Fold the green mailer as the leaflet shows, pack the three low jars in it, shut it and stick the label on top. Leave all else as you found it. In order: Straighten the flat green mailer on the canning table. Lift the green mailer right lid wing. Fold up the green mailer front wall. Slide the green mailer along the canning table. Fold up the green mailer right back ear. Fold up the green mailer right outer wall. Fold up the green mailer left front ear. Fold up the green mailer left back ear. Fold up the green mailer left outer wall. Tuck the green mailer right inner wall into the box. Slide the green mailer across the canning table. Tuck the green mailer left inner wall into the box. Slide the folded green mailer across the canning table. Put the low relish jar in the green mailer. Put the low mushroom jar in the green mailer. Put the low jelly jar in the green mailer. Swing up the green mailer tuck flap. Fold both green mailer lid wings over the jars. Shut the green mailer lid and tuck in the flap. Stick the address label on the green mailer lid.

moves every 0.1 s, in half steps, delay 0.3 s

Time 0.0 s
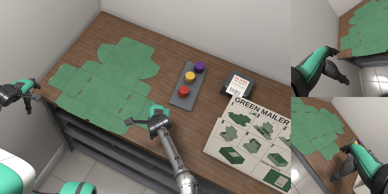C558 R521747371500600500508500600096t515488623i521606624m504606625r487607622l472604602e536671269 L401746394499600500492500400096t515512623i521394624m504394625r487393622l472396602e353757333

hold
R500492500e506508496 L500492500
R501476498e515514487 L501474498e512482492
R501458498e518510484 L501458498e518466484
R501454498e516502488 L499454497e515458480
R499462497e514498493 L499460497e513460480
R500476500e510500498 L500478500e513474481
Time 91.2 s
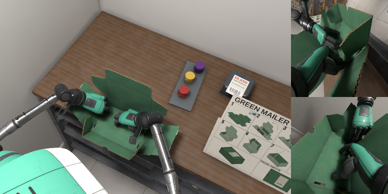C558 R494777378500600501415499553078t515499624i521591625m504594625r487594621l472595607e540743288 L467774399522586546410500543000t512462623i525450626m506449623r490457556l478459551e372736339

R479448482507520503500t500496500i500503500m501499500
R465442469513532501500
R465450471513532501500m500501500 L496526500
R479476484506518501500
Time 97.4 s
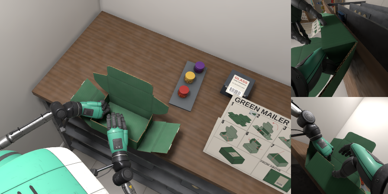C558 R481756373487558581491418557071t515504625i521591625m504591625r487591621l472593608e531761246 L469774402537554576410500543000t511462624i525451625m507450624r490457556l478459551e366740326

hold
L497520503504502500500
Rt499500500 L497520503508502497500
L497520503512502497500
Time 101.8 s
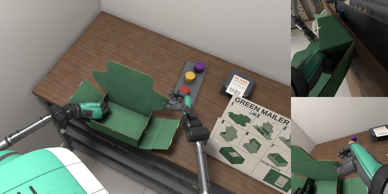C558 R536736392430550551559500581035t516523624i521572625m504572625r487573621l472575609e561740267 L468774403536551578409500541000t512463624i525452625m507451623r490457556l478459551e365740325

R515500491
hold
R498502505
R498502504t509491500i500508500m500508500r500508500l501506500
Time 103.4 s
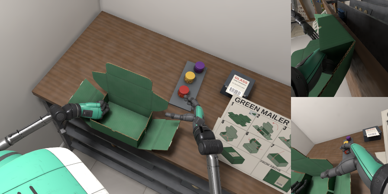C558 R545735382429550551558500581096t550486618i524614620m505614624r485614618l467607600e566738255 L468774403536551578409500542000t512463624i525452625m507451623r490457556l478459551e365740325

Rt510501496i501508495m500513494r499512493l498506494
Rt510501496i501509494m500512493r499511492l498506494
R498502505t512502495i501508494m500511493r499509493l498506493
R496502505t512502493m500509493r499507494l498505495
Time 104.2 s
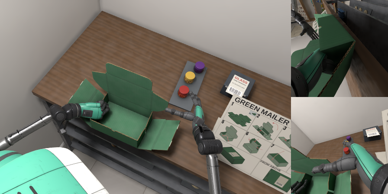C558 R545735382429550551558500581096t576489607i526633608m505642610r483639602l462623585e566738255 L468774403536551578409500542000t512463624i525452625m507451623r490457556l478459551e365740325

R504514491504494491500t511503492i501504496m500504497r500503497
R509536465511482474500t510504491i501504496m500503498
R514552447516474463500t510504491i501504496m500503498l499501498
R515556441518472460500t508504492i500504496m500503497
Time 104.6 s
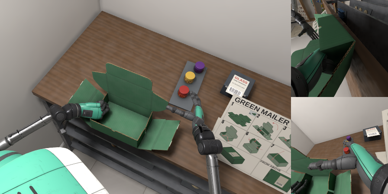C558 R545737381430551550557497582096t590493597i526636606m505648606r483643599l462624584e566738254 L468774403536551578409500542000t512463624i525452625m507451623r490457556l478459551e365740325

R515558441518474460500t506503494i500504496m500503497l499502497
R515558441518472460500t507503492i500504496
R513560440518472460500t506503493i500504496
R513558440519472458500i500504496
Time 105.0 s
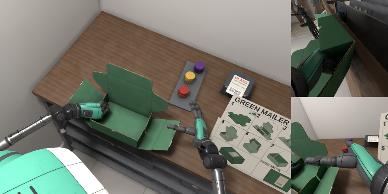C558 R549748368437563545536472589096t601498587i526640602m505652603r483644598l461624585e569734240 L468774403536551578409500542000t512463624i525452625m507451623r490457556l478459551e365740325

R513560440517472457500i500504495l500500499
R512560442517470457500
R512560442516470459500
R511558439518470460500l499502497
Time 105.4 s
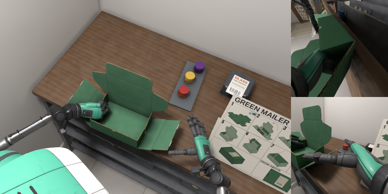C558 R552759356447573544510454588096t607501580i527644597m505653602r483644598l461626582e566735232 L468774403536551578409500542000t512463624i525452625m507451623r490457556l478459551e365740325

R511558439518472460500
R511560439516472459500
R509548454513476466500
R504524480
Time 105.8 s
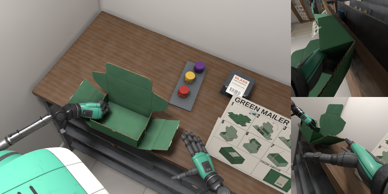C558 R556772342461580545477444580096t607501580i527646594m505653602r483644598l461624584e560740224 L468774403536551578409500542000t512463624i525452625m507451623r490457556l478459551e365740325

hold
hold
hold
R477500512
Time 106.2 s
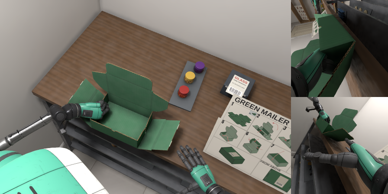C558 R558780334471583548457444571096t607501580i527646594m505653602r483644598l461625583e555742219 L468774403536551578409500542000t512463624i525452625m507451623r490457556l478459551e365740325

R455500522l500501499
R447498527
R448494528500498500500
R456486526502496501500e506502511
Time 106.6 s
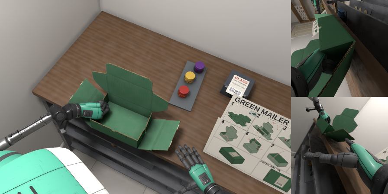C558 R555780336470583548457444571096t607501580i527646594m505653602r483644598l461625583e555742219 L468774403536551578409500542000t512463624i525452625m507450623r490457556l478459551e365740325

R462478527502494501500l500500501
R469468526502492501500
R472464525504490502500l501499501
R472464525503488503500l501498502
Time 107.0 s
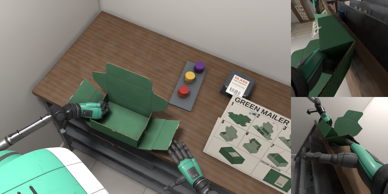C558 R544778341470583547456444570096t607501580i527646594m505653602r483644598l461626582e555743221 L468774403536551578409500542000t512463624i525452625m507451623r490457556l478459551e365740325

R468466528501488503500
R466470529502490501500
R463476530502490501500
R460482531500488500500
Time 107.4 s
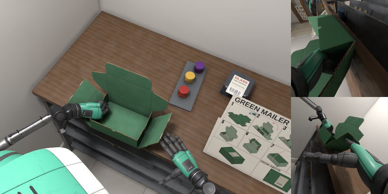C558 R538770345465581546451442565096t607501580i526646594m505653602r483644598l462624584e557743225 L468774403536551578409500542000t512463624i525452625m507451623r490457556l478459551e365740325

R460484531500488500500i501500499
R462492531498488499500
R465500530498486499500
R467508529496484498500i500503496m500501499
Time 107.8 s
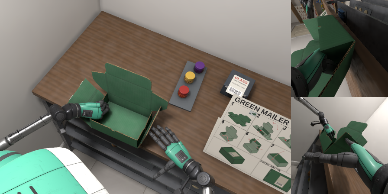C558 R530765350461581544446442561096t607501580i526646594m504653602r483644598l462623585e558744232 L468774403536551578409500542000t512463624i525451625m507451623r490457556l478459551e365740325

R470516528495484496500
R473520527495484496500i500503496
R473524527495486496500i500501499m500499502
R472524529495488496500m501497504
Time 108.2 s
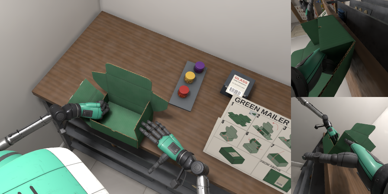C558 R522765356458582538439443555096t607501580i527645596m504654601r483644598l462623585e558746242 L468774403536551578409500542000t512463624i525452625m507451623r490457556l478459551e365740325

R471520531497492497500m502495507
R469516535497494497500m502496504
R469514535m501500499
R470512537497498497500m500504495
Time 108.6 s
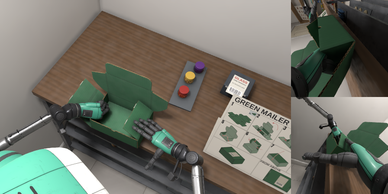C558 R517770361456584532433446550096t607501580i527646594m504654601r483644598l462623585e556748251 L468774403536551578409500542000t512463624i525452625m507451623r490457556l478459551e365740325

R472512538m499504495
R474512534497498497500m497504495
R474512530m496504495e493496530
R474516524497500497500r499499502
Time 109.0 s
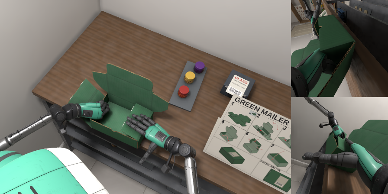C558 R510772367456585530431447549096t607501580i527646594m506654602r483644598l462623585e553749259 L468774403536551578409500542000t512463624i525452625m507450623r490457556l478459551e365740325

R479518519498500495500m500502497r499497504
R481520513m502500500l498499502
R484520511497500497500r500499502l498497504
Rr501500499l497496505
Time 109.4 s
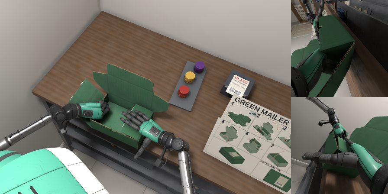C558 R505775373458586529429449549096t607501580i527646594m502657598r482645598l462624584e550749266 L468774403536551578409500541000t512463624i525452625m507450623r490457556l478459551e365740325

Rr501501498l498495505
Rl498498501
Rl498502496
Rl500503496
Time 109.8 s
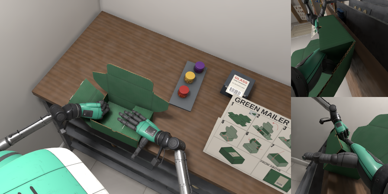C558 R503777374459587529429450549096t607501580i527646594m504656599r482643599l459623586e549750267 L468774403535551578409499542000t512463624i525452625m507450623r490457556l478459551e365740325

Rl502502497
Rl504500501
Rl506497505
Rl504498503
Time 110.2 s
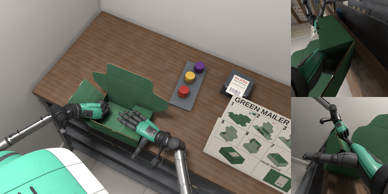C558 R503777374459587528428450549096t607501580i527646594m504656599r483644597l458625582e549750267 L468774403535551579409497542000t512463624i525451625m507451623r490457556l478459551e365740325

Rl503497504
Rl503498503
Rl504498503
hold
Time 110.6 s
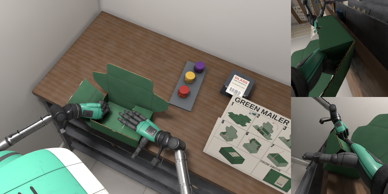C558 R503777374459587528429450549096t607501580i527646594m504656599r483644597l463624583e549749267 L468774403535551579409498542000t512463624i525451625m507450623r490457556l478459551e365740325

hold
hold
hold
hold
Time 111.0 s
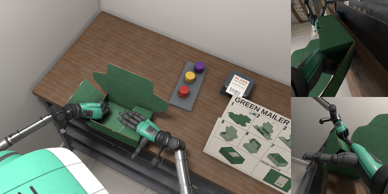C558 R503777374459587528429450549096t607501580i527646594m504656599r483644597l466624585e549750267 L468774403536551578409500542000t512463624i525452625m507450623r490457556l478459551e365740325

hold
R498504504
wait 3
Rr502490509l499495506
Rr503490510
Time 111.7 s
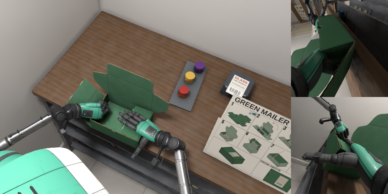C558 R503777374459587528429450549096t607501580i527646594m504656599r483644597l466624585e549750267 L468774403536551578409500542000t512463624i525452625m507450623r490457556l478459551e365740325

Rr502490509
Rr500489508
Rr497488508
Rr494487507
Rr495487507l500498502
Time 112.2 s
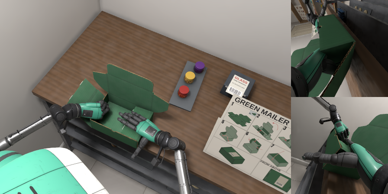C558 R503777374459587529429450549096t607501580i527646594m504656599r485635607l465621588e549750267 L468774403536551578409500542000t512463624i525452625m507450623r490457556l478459551e365740325

Rr496487506
Rr495487505
Rr495486505
Rr496486504
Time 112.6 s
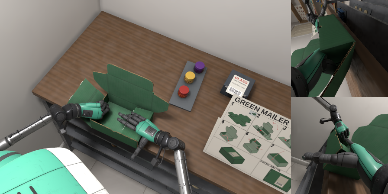C558 R503777374459587528428451549096t607501580i527646594m504656599r481622615l465619591e549750268 L468774403536551578409500542000t512463624i525452625m507450624r490457556l478459551e365740325

Rr499486504
Rr502487503
Rr508489502l504495505
Rr508488502l504497503
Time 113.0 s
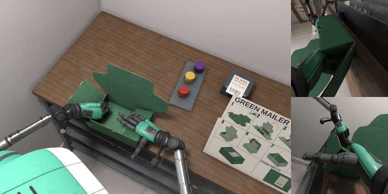C558 R503778374460587528428451549096t607501580i527646594m504656599r477607620l465618592e549749268 L468774403536551578409500542000t512463624i525452625m507450624r490457556l478459551e365740325

Rr505487502l501494505
Rr500487501l498491507
Rr500487501l499491507
Rr500487500l499490506
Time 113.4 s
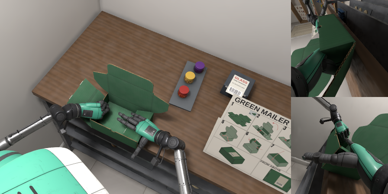C558 R503778374460587528428451549096t607501580i527646594m504656599r484597623l468614595e549749268 L468774403536551578409500542000t512463624i525451625m507450624r490457556l478459551e365740325

Rr501487499l500490506
Rr501487499l501490505
Rr502487499l501489505
Rt500499500r502487498l502489504
